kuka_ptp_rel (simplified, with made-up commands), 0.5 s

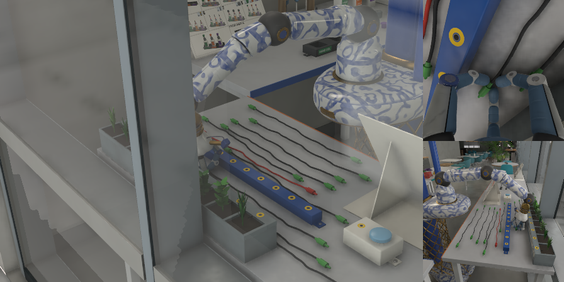R joints 2 74 -7 51 5 69 -8, 620 -56 -1, -23 0 -97, 97 1 -23, 14, tips 0 -16 133, 11 6 130, -13 8 129. Torso joints 575. Base. Camera 1569 1372 1013, -50 -73 -47, -81 58 -5

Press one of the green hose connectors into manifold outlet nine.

PTP_REL {A1 -0.04, A2 -0.35, A3 0.00, A4 0.70, A5 0.00, A6 -0.35, A7 -0.02}
GRIP(14.7)
SET_index({index_x -5.2, index_y -3.1, index_z -1.1})
